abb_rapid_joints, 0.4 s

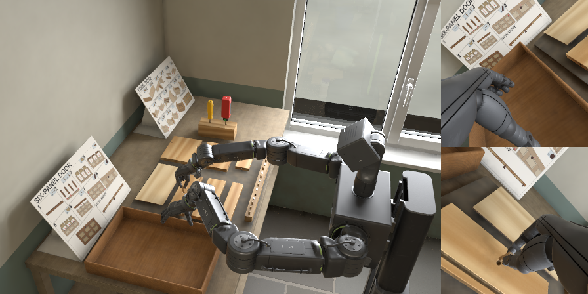R joints 83 21 -87 43 -112 51 -152, 746 -196 887, 0 0 -100, 100 1 0, 0, tips 14 32 105, 13 47 106, 5 38 55, -8 35 48, -18 34 44. L joints 92 22 -92 75 60 -68 61, 666 66 955, 1 -1 -100, -100 -1 -1, 81, tips 12 10 103, 18 -89 104, 4 -90 106, -10 -90 103, -24 -88 86. Torso joints 668. Base. Camera 201 1147 2134, 22 -78 -58, -96 -28 2
T_ROB_R: MoveAbsJ [82.7,20.6,-86.8,42.7,-111.9,51.4,-151.9], vmax, fine, tool0;
T_ROB_R: g_MoveTo 0.0;
T_ROB_R: Set_thumb [13.7,31.6,105.0];
T_ROB_R: Set_index [13.4,47.2,105.8];
T_ROB_R: Set_middle [5.0,37.7,54.6];
T_ROB_R: Set_ring [-8.0,35.1,48.1];
T_ROB_R: Set_little [-18.0,34.4,43.9];
T_ROB_L: MoveAbsJ [92.0,21.6,-92.4,75.2,60.0,-67.7,61.1], vmax, fine, tool0;
T_ROB_L: g_MoveTo 80.6;
T_ROB_L: Set_thumb [12.5,10.1,103.3];
T_ROB_L: Set_index [18.0,-89.1,104.2];
T_ROB_L: Set_middle [3.7,-89.6,105.7];
T_ROB_L: Set_ring [-10.3,-90.2,102.5];
T_ROB_L: Set_little [-23.8,-87.8,85.8];
Set_torso [668.1];
Set_base [0.0,0.0,0.0];

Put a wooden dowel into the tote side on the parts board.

T_ROB_R: MoveAbsJ [82.7,21.0,-86.9,43.3,-112.0,51.4,-151.6], vmax, fine, tool0;
T_ROB_R: Set_thumb [14.3,41.3,102.1];
T_ROB_R: Set_index [15.2,37.5,102.2];
T_ROB_R: Set_middle [5.0,37.2,54.8];
T_ROB_R: Set_ring [-8.1,34.8,48.3];
T_ROB_R: Set_little [-17.3,33.6,44.5];
T_ROB_L: Set_thumb [12.4,9.9,103.7];
T_ROB_L: Set_index [18.1,-89.1,104.2];
T_ROB_L: Set_middle [3.8,-89.8,105.7];
T_ROB_L: Set_little [-23.8,-87.9,86.0];
Set_base [0.1,-0.2,0.0];
